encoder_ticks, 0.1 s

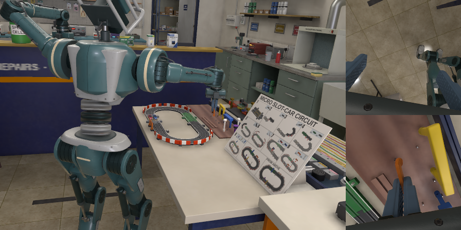R joints 79 40 -85 51 -96 83 -7, 591 -380 57, 0 -1 -100, 31 -95 1, 4. L joints 13 129 -9 108 128 -85 8, 327 446 319, 0 0 -100, 0 -100 0, 110. Torso joints 432. Base. Camera -1078 -675 581, 90 29 -33, 33 -94 6
2944,2508,1083,2631,959,2992,1964,4,2193,3513,1947,3271,3503,1082,2143,110,432,0,0,2048

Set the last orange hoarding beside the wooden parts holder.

2939,2632,1086,2852,960,3002,2010,0,2193,3513,1947,3271,3503,1082,2143,110,432,0,0,2048
